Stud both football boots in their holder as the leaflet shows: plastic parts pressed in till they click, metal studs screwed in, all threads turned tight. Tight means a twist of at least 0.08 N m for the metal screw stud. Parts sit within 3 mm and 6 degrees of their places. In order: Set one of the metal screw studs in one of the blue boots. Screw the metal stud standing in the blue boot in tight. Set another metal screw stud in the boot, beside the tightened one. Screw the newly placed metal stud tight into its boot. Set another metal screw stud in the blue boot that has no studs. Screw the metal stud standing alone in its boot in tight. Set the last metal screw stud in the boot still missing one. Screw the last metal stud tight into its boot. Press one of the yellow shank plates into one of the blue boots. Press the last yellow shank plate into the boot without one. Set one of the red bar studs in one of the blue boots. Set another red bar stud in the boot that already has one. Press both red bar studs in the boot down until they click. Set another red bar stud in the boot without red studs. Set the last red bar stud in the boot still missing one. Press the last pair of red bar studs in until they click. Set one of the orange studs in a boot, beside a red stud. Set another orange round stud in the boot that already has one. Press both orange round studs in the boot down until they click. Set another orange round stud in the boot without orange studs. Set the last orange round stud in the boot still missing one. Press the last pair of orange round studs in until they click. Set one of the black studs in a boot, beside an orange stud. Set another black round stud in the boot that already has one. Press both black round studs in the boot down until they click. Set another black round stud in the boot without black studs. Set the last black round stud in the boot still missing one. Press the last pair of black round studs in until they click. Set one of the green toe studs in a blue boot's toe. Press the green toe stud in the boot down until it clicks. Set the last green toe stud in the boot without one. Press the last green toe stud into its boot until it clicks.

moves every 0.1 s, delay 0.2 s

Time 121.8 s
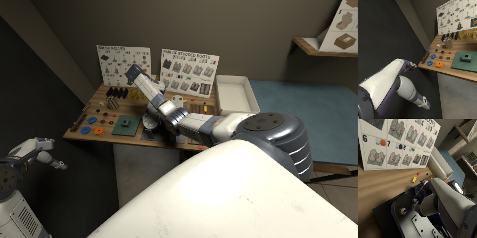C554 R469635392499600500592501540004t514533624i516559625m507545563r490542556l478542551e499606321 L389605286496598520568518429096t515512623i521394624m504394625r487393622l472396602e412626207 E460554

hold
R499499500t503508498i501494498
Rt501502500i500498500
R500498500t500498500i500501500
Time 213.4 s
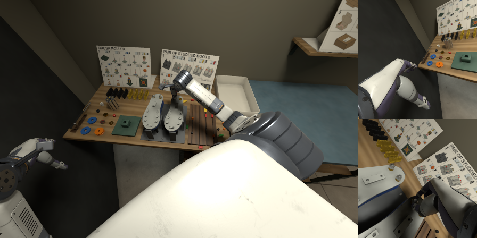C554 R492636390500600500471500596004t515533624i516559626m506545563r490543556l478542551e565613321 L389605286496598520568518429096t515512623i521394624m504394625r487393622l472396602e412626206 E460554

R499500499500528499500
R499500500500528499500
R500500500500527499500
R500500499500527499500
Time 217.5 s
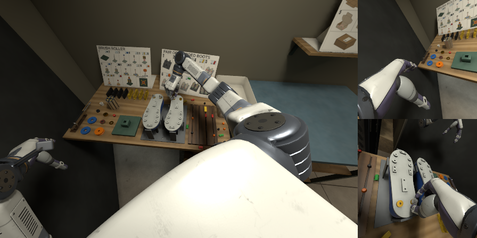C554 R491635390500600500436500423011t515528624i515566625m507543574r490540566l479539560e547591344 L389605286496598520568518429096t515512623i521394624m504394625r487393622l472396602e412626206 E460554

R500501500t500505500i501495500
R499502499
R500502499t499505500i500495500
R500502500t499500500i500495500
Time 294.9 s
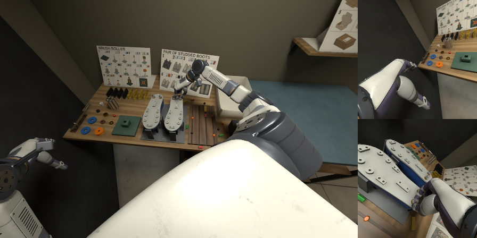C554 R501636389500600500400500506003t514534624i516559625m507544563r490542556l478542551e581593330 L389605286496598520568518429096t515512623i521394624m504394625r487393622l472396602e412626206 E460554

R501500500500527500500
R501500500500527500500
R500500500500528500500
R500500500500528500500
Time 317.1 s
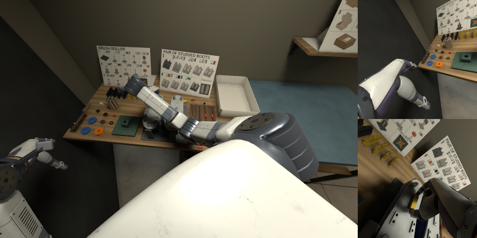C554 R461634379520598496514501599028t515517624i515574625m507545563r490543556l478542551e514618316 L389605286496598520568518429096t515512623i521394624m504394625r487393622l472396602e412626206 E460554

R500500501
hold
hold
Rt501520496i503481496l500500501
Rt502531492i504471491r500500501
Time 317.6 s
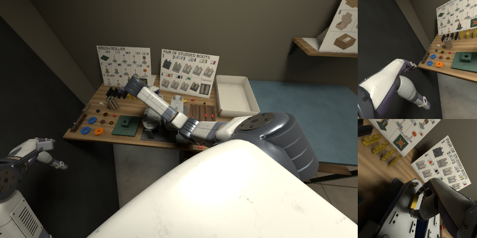C554 R461635379520598496514501599028t515517624i515574625m507545563r490543556l478542551e514618316 L389605286496598520568518429096t515512623i521394624m504394625r487393622l472396602e412626206 E460554

R500503500t503537489i505465488
R500506500t503537488i505465487
R500508500r500500499
R499510500
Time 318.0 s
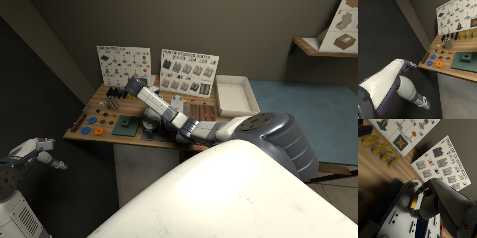C554 R461635379520598497514501599027t516517624i521573626m507545563r490543557l478542551e514618316 L389605286496598520568518429096t515512623i521394624m504394625r487393622l472396602e412626207 E460554

hold
hold
Rt504537489l501500499
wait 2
R499512500
R499514500t505537488
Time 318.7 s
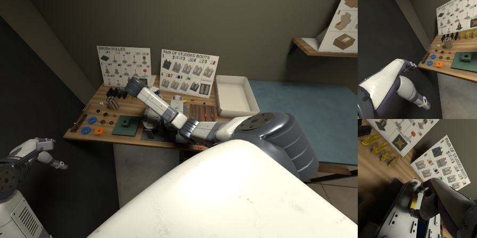C554 R461635380519598497515500599027t516517624i522573626m507545563r490543556l478542551e514618316 L389605286496598520568518429096t515512623i521394624m504394625r487393622l472396602e412626207 E460554

R499516500t502537488i498466487
R499517500
hold
R501515500
R502511500
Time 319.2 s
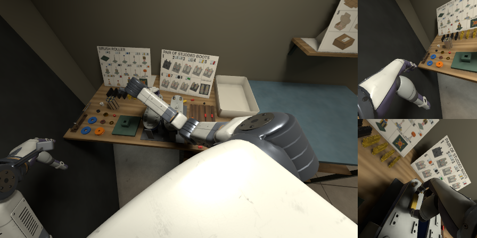C554 R460636380519598498515499599027t514517624i519573625m507545563r490543556l478542551e513618317 L389605286496598520568518429096t515512623i521394624m504394625r487393622l472396602e411626208 E460554

R502507500
R501504500
R501502500
hold
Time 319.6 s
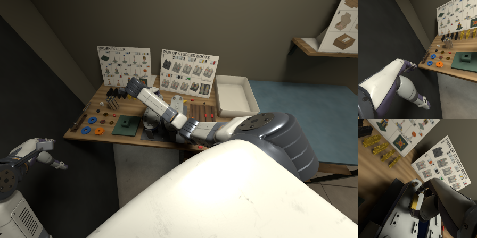C554 R460636380519598497515500599027t514517624i518573625m507545563r490543556l478542551e514618316 L389605286496598520568518429096t515512623i521394624m504394625r487393622l472396602e412626207 E460554

hold
hold
R500500500500500500500
hold
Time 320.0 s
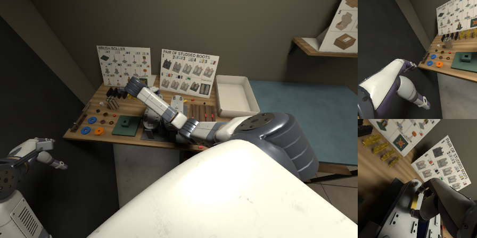C554 R461635379520598497515500599027t514517624i519573625m507545563r490543556l478542551e514618316 L389605286496598520568518429096t515512623i521394624m504394625r487393622l472396602e412626207 E460554

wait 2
Rt502523495i500478494
Rt500504500i500496500
Rt500498500i500502500
Rt500496500i501503500
R500501500t500493500i500507500m500500502r500499501l500499501
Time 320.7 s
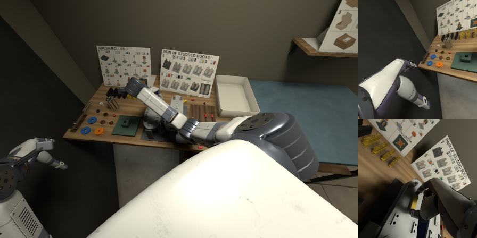C554 R461635379520598497515500599028t514516624i518574626m507545563r490543556l478542551e514618315 L389605286496598520568518429096t515512623i521394624m504394625r487393622l472396602e412626207 E460554

Rt501495500i498508500m500499506r500499502l500499503
Rt501498500i497504500m500498507r500498506l500498506
Rt501501500m500499507r500499504
Rt500502500i498499500m500500505r500497504l500500502
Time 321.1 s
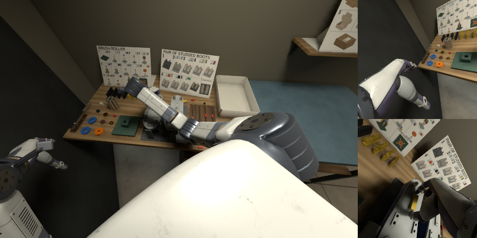C554 R461636379520598497515500599038t514509624i518582626m507544567r490542557l478540552e514618315 L389605286496598520568518429096t515512623i521394624m504394625r487393622l472396602e412626206 E460554

Rt500502500i499500500r500498503l501500502
R500498500r500499503
R501493501m500500501
R501491501r500501502l500500502
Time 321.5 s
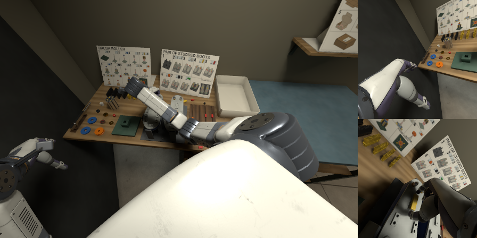C554 R461636379520598497515500599036t515511624i515581626m507543573r490539563l478540556e514618315 L389605286496598520568518429096t515512623i521394624m504394625r487393622l472396602e412626206 E460554

R501494501
hold
Rr500500501
hold
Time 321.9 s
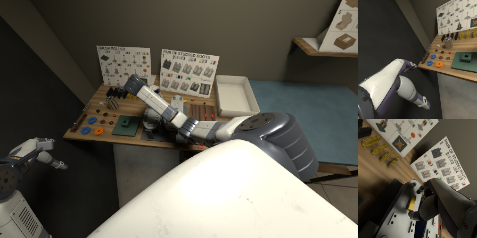C554 R461633379520598497514500599036t515512624i515582626m507543574r490540565l478539559e514617316 L389605286496598520568518429096t515512623i521394624m504394625r487393622l472396602e412626206 E460554

R501499501t501503500i500497500
R506494509500498501500t501512500i500488500
R513487521500496501500t500512500
R524488537500494502500t500504500i500498499
R533494549500492503500t500510498i501489497m500500499r500501499l501500499
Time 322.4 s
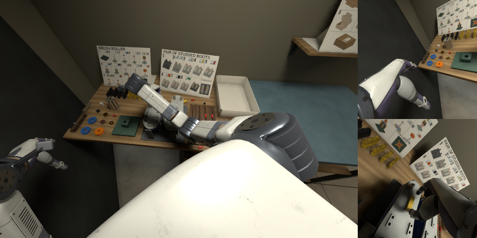C554 R462632382519598497513500599025t515518624i515574626m507543574r490540566l478539559e514617317 L389605286496598520568518429096t515512623i521394624m504394625r487393622l472396602e412626207 E460554

R541502555500491504500t500502500i500497500m499500500r500501500l501500500
R544507555500490504500t500502501
R546514550500489504500t500507499i500495499r499500500
R549519547501488505500t500500501i499500500
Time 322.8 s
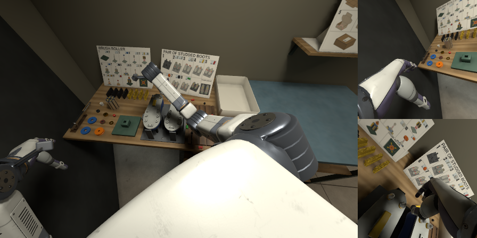C554 R475630400516599499503501600014t515526624i516567625m506543573r490541566l479539559e523614324 L389605286496598520568518429096t515512623i521394624m504394625r487393622l472396602e412626206 E460554

R552527539500486506500t500499500
R554533530500484506500
R551540511499482506500e553506489
R546544491499481507500e554511478
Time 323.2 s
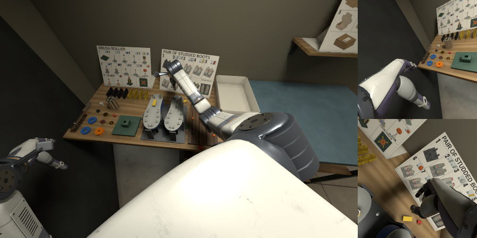C554 R494638417510600500485501599014t515526624i515567625m506543574r490540566l479539559e537613328 L389605286496598520568518429096t515512623i521394624m504394625r487393622l472396602e412626206 E460554

R533541478499483506500e546513474
R519531476499488505500
R507518484500493503500
R502509493
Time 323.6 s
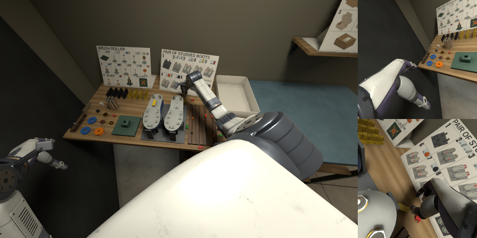C554 R510655413501600500461500592015t515526624i515568625m506543574r490540566l479539559e558617319 L389605286496598520568518429096t515512623i521394624m504394625r487393622l472396602e411626207 E460554

hold
hold
hold
R497507498
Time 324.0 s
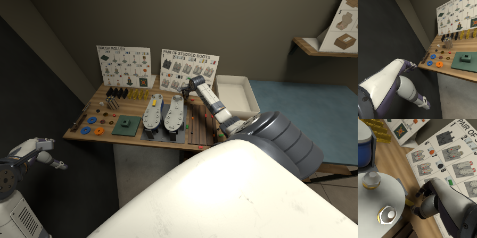C554 R511657411500600500459500591015t515526624i515568625m506543574r490540566l479539559e561618317 L389605286496598520568518429096t515512623i521394624m504394625r487393622l472396602e412626207 E460554

R495514497499501500500
R495519497
R497517499
R499515499
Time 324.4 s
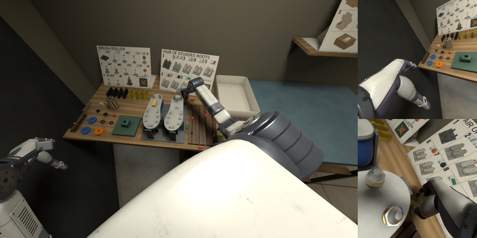C554 R510660410500600499460500591015t515526624i515568625m506543574r490540566l479539559e560618317 L389605286496598520568518429096t515512623i521394624m504394625r487393622l472396602e412626207 E460554

R500511499
R501506500
hold
hold
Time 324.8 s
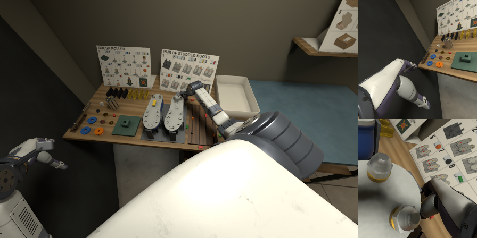C554 R509666410500600499460501592015t515526624i515568625m506543574r490540566l479539559e558619316 L389605286496598520568518429096t515512623i521394624m504394625r487393622l472396602e412626207 E460554

R500500500
hold
Rt500505500i500496500
hold
Ri500495500
Rt500504500i500495500
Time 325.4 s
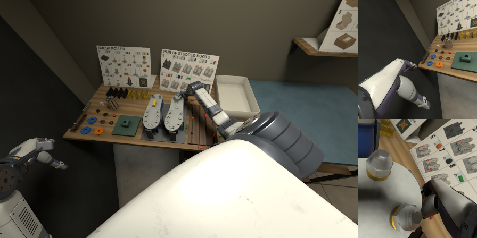C554 R509666410500600499460501592012t515528624i515566625m506543574r490540566l479539559e558619316 L389605286496598520568518429096t515512623i521394624m504394625r487393622l472396602e412626207 E460554

Ri501495500
Rt500504500i501495500
Rt500503499i500496499
Rt501508497i501491497m500500498r500500498l500500498
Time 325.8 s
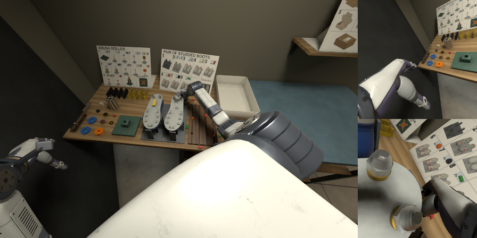C554 R509666410500600499460501592006t515531625i516562626m506543574r490540566l479539559e558619316 L389605286496598520568518429096t515512623i521394624m504394625r487393622l472396602e412626207 E460554

Rt501514495i502487495m501500497r500500497
Rl501500497
Rt501515496i502487496m500500497r500500497
Rt501514496m500500497r500500497l501501498
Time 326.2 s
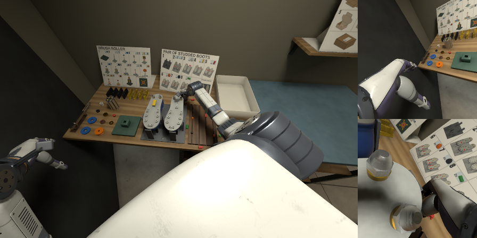C554 R509666410500600499460501592004t515532624i516560625m506543572r490540563l479539557e558619316 L389605286496598520568518429096t515512623i521394624m504394625r487393622l472396602e412626207 E460554

Rm500500497l500500498
Ri502486495m500500497r500501497l500500498
hold
R500499500m500500497r500501497l500501498
R500493500
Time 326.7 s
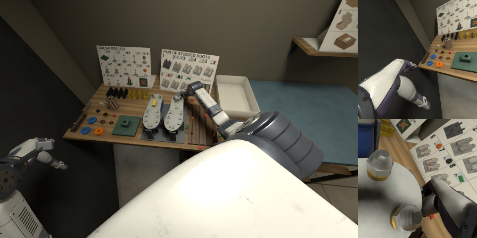C554 R509666410500600499460501592004t515533624i515561625m507543567r490541560l479540554e558619316 L389605286496598520568518429096t515512623i521394624m504394625r487393622l472396602e412626207 E460554

R500486500m500500497r500501498l500501498
R503476498500497500500
R505467494500492500500
R508454487501484500500m500501499r500501499l500501499
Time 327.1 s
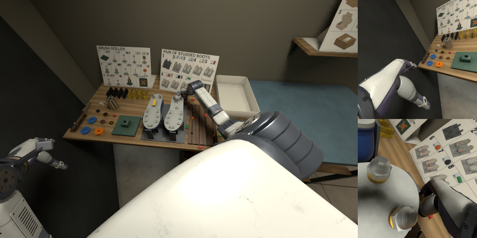C554 R509663410500600499460501592004t515533624i515560625m507544565r490541557l478541552e559619316 L389605286496598520568518429096t515512623i521394624m504394625r487393622l472396602e412626207 E460554

R509445479501477500500
R505439470501470501500
R497441462500466501500
R485448455500463501500
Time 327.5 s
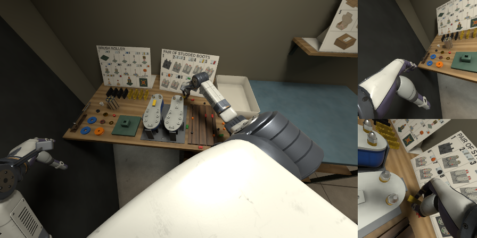C554 R512647406500600501444499583005t515533624i515560625m507544563r490542556l478542551e568615317 L389605286496598520568518429096t515512623i521394624m504394625r487393622l472396602e412626206 E460554

R473457451500462502500e508488507
R463478449500462502500e496497506
R459497453499465502500e488504504
R467516466499474502500
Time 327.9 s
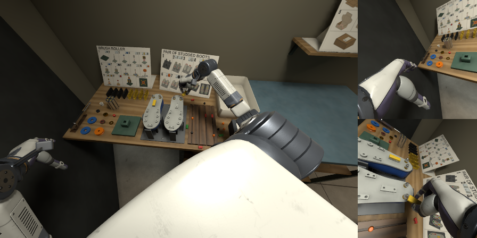C554 R507626389498600502412498548005t515533624i515560625m507545563r490542556l478542551e577608319 L389605286496598520568518429096t515512623i521394624m504394625r487393622l472396602e412626207 E460554

R480524482499485501500
R492520493499494501500
R497509498
hold
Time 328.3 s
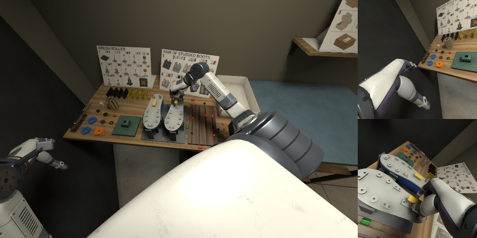C554 R495629376496600501401496514005t515533624i515560625m507545563r490542556l478542551e574610320 L389605286496598520568518429096t515512623i521394624m504394625r487393622l472396602e412626207 E460554

hold
hold
R501501500
R504503500499500501500
R505504499
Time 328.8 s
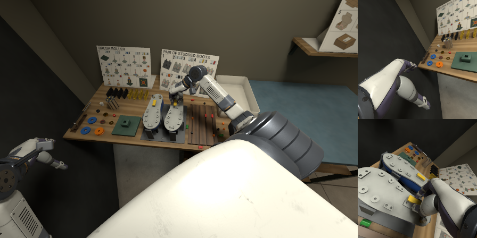C554 R494632375496600501401496512005t515533624i515560625m507545563r490542556l478542551e573611319 L389605286496598520568518429096t515512623i521394624m504394625r487393622l472396602e412626207 E460554

R506504499499500502500
R505503500
R504504500
R501505500
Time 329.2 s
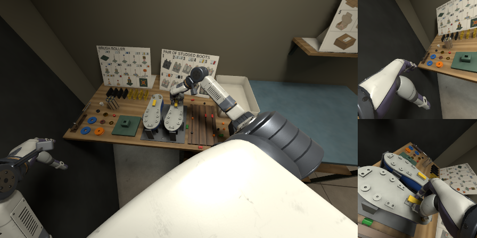C554 R496633375494600499401494512005t515533624i515560625m507545563r490542556l478542551e574611317 L389605286496598520568518429096t515512623i521394624m504394625r487393622l472396602e412626206 E460554

hold
R499502499
Rt502513496r500501500
R499501500
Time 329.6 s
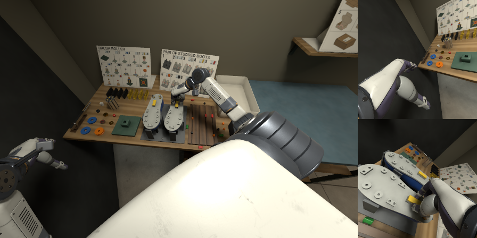C554 R496634375493600499401493512005t515533624i516560625m507545563r490542556l478542551e575611317 L389605286496598520568518429096t515512623i521394624m504394625r487393622l472396602e412626206 E460554

R499501501
R500501501
R501501500
R502502500
